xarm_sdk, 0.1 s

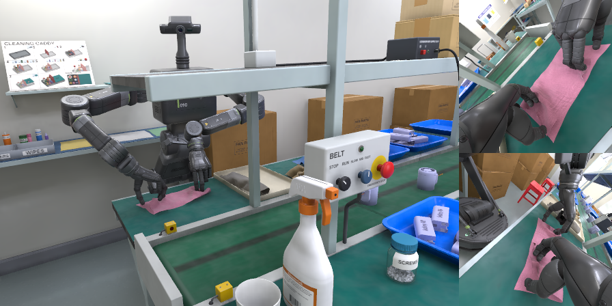R 440 -344 15, 0 0 -100, -6 100 0, 47, tips 15 17 124, 22 82 123, 6 76 125, -10 41 64, -22 40 58. L 439 -160 15, 0 0 -100, -96 27 0, 50, tips 15 -16 124, 23 -81 125, 6 -80 124, -10 -40 65, -21 -39 59. Base. Camera 1482 -620 461, -83 49 -27, 51 86 -5
right.set_servo_cartesian([439.9, -343.7, 14.9, 179.8, 0.1, -176.8])
right.set_gripper_position(418)
right.move_thumb(15.0, 16.8, 123.7)
right.move_index(22.5, 81.8, 122.8)
right.move_middle(6.4, 76.4, 124.8)
right.move_ring(-9.9, 40.9, 64.4)
right.move_little(-21.6, 39.6, 58.2)
left.set_servo_cartesian([439.4, -160.3, 14.8, -179.9, 0.1, -105.6])
left.set_gripper_position(439)
left.move_thumb(15.0, -16.2, 124.0)
left.move_index(23.2, -81.1, 124.6)
left.move_middle(5.5, -80.4, 124.3)
left.move_ring(-10.1, -40.2, 65.3)
left.move_little(-21.1, -39.0, 59.0)
base.move(0.0, 0.0, 0.0)

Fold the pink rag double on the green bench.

right.set_servo_cartesian([439.6, -347.5, 14.5, 179.9, 0.2, -176.9])
right.set_gripper_position(415)
right.move_thumb(14.8, 16.9, 123.6)
right.move_index(23.5, 78.8, 124.8)
right.move_middle(5.8, 76.7, 125.5)
right.move_ring(-9.9, 40.9, 64.9)
right.move_little(-21.3, 39.7, 58.7)
left.set_servo_cartesian([436.4, -158.8, 14.6, -179.9, 0.2, -105.6])
left.set_gripper_position(470)
left.move_thumb(14.8, -15.1, 124.0)
left.move_index(23.2, -82.1, 124.6)
left.move_middle(4.8, -83.5, 124.3)
left.move_ring(-10.2, -40.1, 65.0)
left.move_little(-20.7, -39.1, 59.2)
